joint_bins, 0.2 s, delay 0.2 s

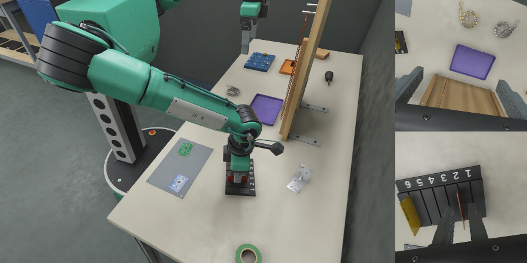R joints -59 140 32 91 117 -56 16, 630 -366 49, -1 -1 -100, 24 -97 0, 20. L joints 113 9 -91 80 -68 97 -109, 576 -48 313, 0 0 -100, 0 100 0, 110. Torso joints 558. Camera 692 -783 645, -28 65 -70, 94 34 -6

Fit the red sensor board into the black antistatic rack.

128 128 128 128 128 128 128 47 128 128 128 128 128 128 128 255 128
